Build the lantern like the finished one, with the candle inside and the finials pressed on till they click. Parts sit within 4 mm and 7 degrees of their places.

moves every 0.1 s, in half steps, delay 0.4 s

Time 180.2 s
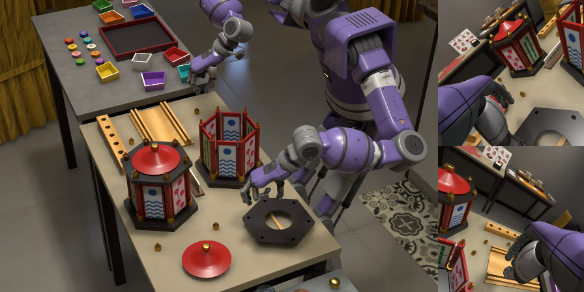C538 R480768671497600501401497486009t513537624i521562626m504559626r490540566e481698742 L523795573500600500600500509065t515493624i524413626m507413625r490460566e617767588

R489492536501462499500 L496522499499484499500
R489492536501462499500
R489494536500460500500e536514576 L500502500
R488494535500462500500 L499500501500500500500
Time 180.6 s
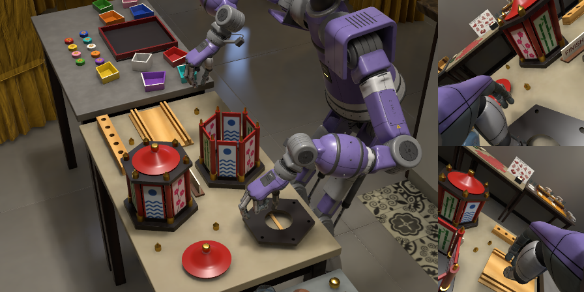C538 R478767678497600500409497459009t513537624i521562626m504559626r490540566e484700760 L521805573500600500594500534065t515493624i524413626m507413625r490460566e616774594

R488492535501462499500
R488492535501462499500 L500500500
R488492535501460499500
R486494536500460500500
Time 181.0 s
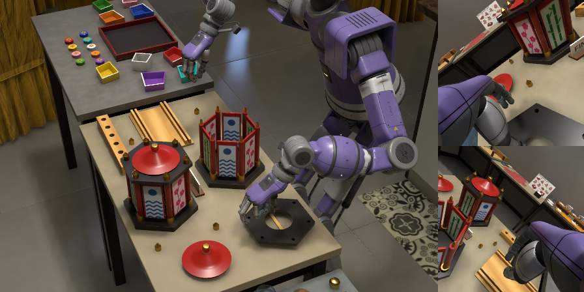C538 R475765687497600500427498432009t513537624i521562626m504559626r490540566e493704780 L521808573500600500591500541065t515493624i524413626m507413625r490460566e615776595

R488494537500460500500
R489492536501460499500
R489492533501460499500
R488494535500460500500
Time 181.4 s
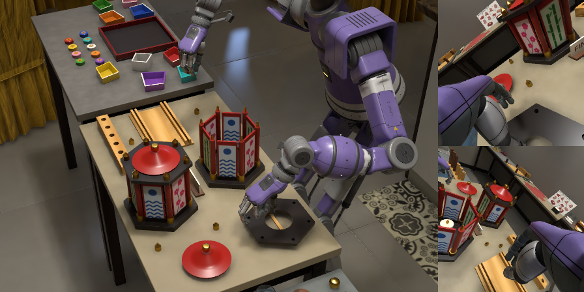C538 R473763693499600500445499416009t513537624i521562626m504559626r490540566e498707788 L521808573500600500591500541065t515493624i524413626m507413625r490460566e615776595

R488494535500460500500
R489494536501460499500
R490494532501464499500
R491496525500472500500
